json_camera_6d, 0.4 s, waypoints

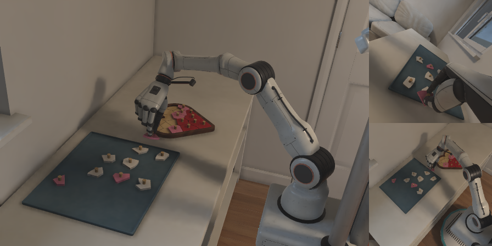R -130 29 1741, -15 89 42, -44 32 -84, 0, tips 21 51 177, 22 82 178, 10 63 92, -15 59 82, -31 59 74. Base. Camera 1775, 7 -86 -50
{"arm": {"position": [-0.130, 0.029, 1.741], "rotation": [0.886, 0.311, -0.345, -0.440, 0.322, -0.838], "gripper": 0.000, "thumb": [0.021, 0.051, 0.177], "index": [0.022, 0.082, 0.178], "middle": [0.010, 0.063, 0.092], "ring": [-0.015, 0.059, 0.082], "little": [-0.031, 0.059, 0.074]}, "base": [0.000, 0.000, 0.000]}

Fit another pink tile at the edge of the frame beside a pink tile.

{"arm": {"position": [-0.090, -0.014, 1.820], "rotation": [0.810, 0.356, -0.466, -0.564, 0.257, -0.785], "gripper": 0.000, "thumb": [0.022, 0.060, 0.175], "index": [0.024, 0.074, 0.176], "middle": [0.009, 0.063, 0.092], "ring": [-0.015, 0.060, 0.081], "little": [-0.030, 0.058, 0.075]}, "base": [0.000, 0.000, 0.000]}
